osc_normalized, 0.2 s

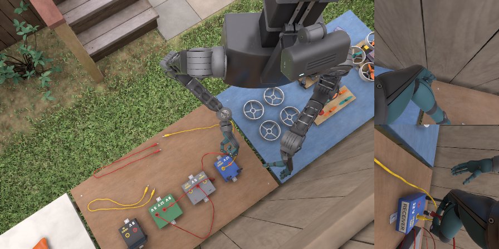R 304 -113 112, 76 -43 -49, 50 86 3, 0, tips 21 37 105, 19 58 107, 7 46 62, -11 43 55. L 396 106 173, 25 -57 -78, -44 -78 44, 96, tips 15 12 123, 21 -106 124, 4 -106 125, -13 -107 122. Base. Camera 545 -295 1530, -28 -1 -96, 2 100 -2

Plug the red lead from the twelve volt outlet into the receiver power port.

[0.098, 0.073, -0.046, -0.069, -0.028, 0.027, 1.00, 0.000, 0.000, 0.000, -0.002, 0.006, 0.008, 0.000, 0.000, 0.000, 0.000, 0.000, 0.000, 0.000, 0.000, 0.000, 0.000, 0.000, 0.000, -1.00, 0.000, 0.000, 0.000, 0.000, 0.000, 0.000, 0.000, 0.000, 0.000, 0.000, 0.000, 0.000, 0.000, 0.000, 0.000]
